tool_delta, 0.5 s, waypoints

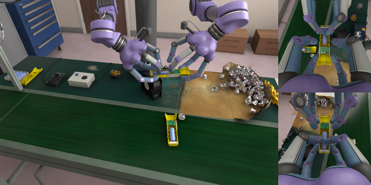R 55 457 695, 74 67 1, -49 55 -67, 28, tips 0 -19 173, 11 0 169, 8 29 175, -31 -8 175. L 134 443 693, -64 76 5, -52 -48 70, 72, tips 0 45 179, 46 0 179, 0 -47 178, -46 0 179. Camera 661, -3 63 77, 100 5 0

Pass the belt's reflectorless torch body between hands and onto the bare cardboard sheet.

R500500500500500500486t500501499m492487494r513508494 L493494501500500500481t500487500i483500500m500504500r504501499
